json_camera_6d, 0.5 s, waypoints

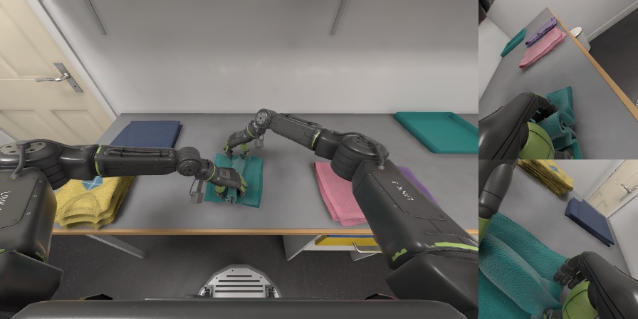R -11 -14 705, -1 66 75, -99 -12 9, 44, tips 15 16 124, 21 75 126, 4 75 125, -13 76 122, -27 77 109. L -29 130 588, 3 65 76, -99 13 -8, 50, tips 15 -15 124, 21 -79 125, 4 -79 125, -12 -79 122, -28 -82 109. Base. Head 0 49. Camera 1355, 0 -66 -75
{"right": {"position": [-0.011, -0.014, 0.705], "rotation": [-0.144, 0.744, -0.653, -0.990, -0.115, 0.087], "gripper": 0.044, "thumb": [0.015, 0.016, 0.124], "index": [0.021, 0.075, 0.126], "middle": [0.004, 0.075, 0.125], "ring": [-0.013, 0.076, 0.122], "little": [-0.027, 0.077, 0.109]}, "left": {"position": [-0.029, 0.130, 0.588], "rotation": [0.146, 0.747, -0.649, -0.989, 0.127, -0.076], "gripper": 0.050, "thumb": [0.015, -0.015, 0.124], "index": [0.021, -0.079, 0.125], "middle": [0.004, -0.079, 0.125], "ring": [-0.012, -0.079, 0.122], "little": [-0.028, -0.082, 0.109]}, "base": [0.000, 0.000, 0.000], "head": [-0.001, 0.849]}

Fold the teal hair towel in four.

{"right": {"position": [-0.010, -0.016, 0.702], "rotation": [-0.144, 0.744, -0.653, -0.990, -0.115, 0.086], "gripper": 0.042, "thumb": [0.015, 0.018, 0.125], "index": [0.021, 0.076, 0.126], "middle": [0.004, 0.075, 0.125], "ring": [-0.013, 0.076, 0.122], "little": [-0.027, 0.077, 0.109]}, "left": {"position": [-0.029, 0.127, 0.585], "rotation": [0.146, 0.747, -0.649, -0.989, 0.127, -0.076], "gripper": 0.050, "thumb": [0.015, -0.015, 0.124], "index": [0.021, -0.079, 0.126], "middle": [0.004, -0.079, 0.125], "ring": [-0.012, -0.079, 0.122], "little": [-0.028, -0.082, 0.109]}, "base": [0.000, 0.000, 0.000], "head": [0.001, 0.849]}
